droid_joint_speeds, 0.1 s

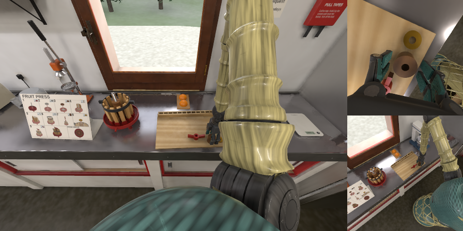R joints 140 32 -40 133 115 -6 -42, 340 -566 49, 0 -1 -100, -84 54 0, 72. Torso joints 771. Base. Head -40 45. Camera 112 -54 752, 54 -45 -71, -64 -77 0

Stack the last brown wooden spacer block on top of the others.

[-0.16, -0.14, -0.01, 0.03, 0.07, -0.24, 0.00, 0.72, 0.000, 0.000, 0.000, 0.00, 0.00, 0.00]
